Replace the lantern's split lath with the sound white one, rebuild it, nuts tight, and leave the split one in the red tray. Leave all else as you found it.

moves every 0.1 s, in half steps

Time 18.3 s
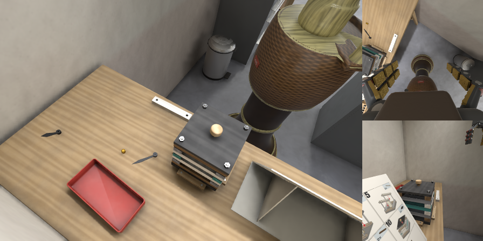C556 R510564448500600500497500600132e609458446

R502498502
R502496502 B501500503
B504500510
B507499521
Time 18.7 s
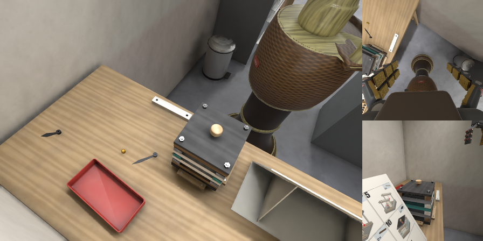C556 R509564445500600500495500600132e608458445

B511499532
B515499543
B518499552
B521499560
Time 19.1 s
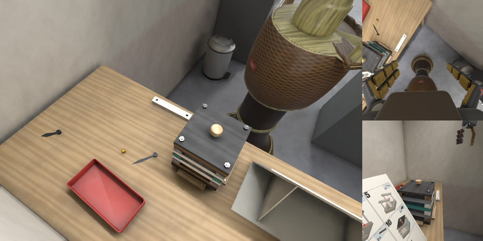C556 R504564428500600500482500598132e602458441

B524499568
B526499574
B527499579
B528500582
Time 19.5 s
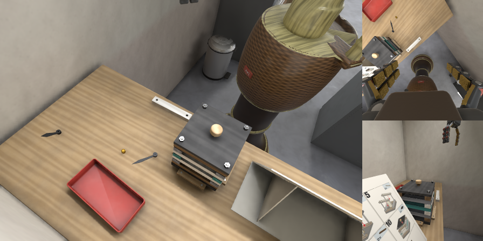C556 R500564398500600500462500592132e594458432

B529500584
B530499584
B529499583
B528499580
